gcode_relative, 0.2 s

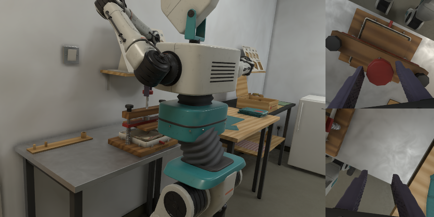R 322 -354 236, 0 1 -100, 35 -94 -1, 50. L 347 -44 263, 0 1 -100, -58 82 0, 65. Base. Camera -505 806 450, 65 -73 -21, -74 -67 7

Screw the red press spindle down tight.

T2 G91 G1 X-0.1 Y-0.6 Z-0.2 A0.1 B0.1 C24.9 S24.7
